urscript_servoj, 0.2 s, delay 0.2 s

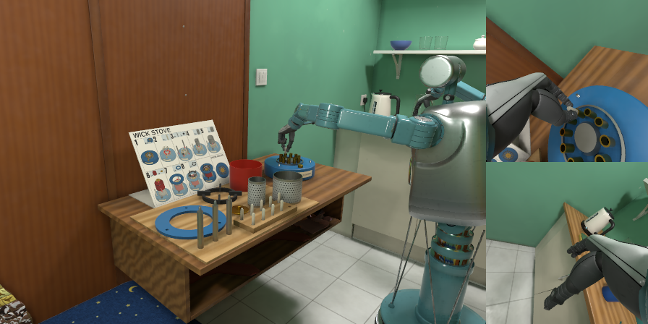R joints 114 97 -71 115 75 -91 42, 424 -521 249, 0 0 -100, 88 -48 0, 96, tips 15 -12 123, 21 106 124, 4 106 125. L joints 112 34 -105 70 74 -54 45, 714 240 119, 2 0 -100, -100 -2 -2, 2, tips 15 -34 124, 16 -57 126, 6 -44 71. Torso joints 207. Base. Camera -422 1443 538, 74 -61 -29, -63 -77 2
servoj([1.9812, 1.7004, -1.2397, 2.0075, 1.3116, -1.5826, 0.7347]) # right
rq_move(0) # right
set_thumb([0.015, -0.012, 0.123]) # right
set_index([0.021, 0.106, 0.124]) # right
set_middle([0.004, 0.106, 0.125]) # right
servoj([1.9483, 0.5949, -1.8262, 1.2242, 1.2933, -0.9457, 0.7918]) # left
rq_move(251) # left
set_thumb([0.015, -0.034, 0.124]) # left
set_index([0.016, -0.057, 0.126]) # left
set_middle([0.006, -0.044, 0.071]) # left
set_torso([0.207])
set_base([0.000, 0.000, 0.0000])

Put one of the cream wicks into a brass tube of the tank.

servoj([1.9426, 0.5941, -1.8262, 1.2222, 1.2894, -0.9409, 0.7930]) # left
rq_move(236) # left
set_thumb([0.015, -0.030, 0.124]) # left
set_index([0.015, -0.061, 0.125]) # left
set_middle([0.006, -0.043, 0.071]) # left
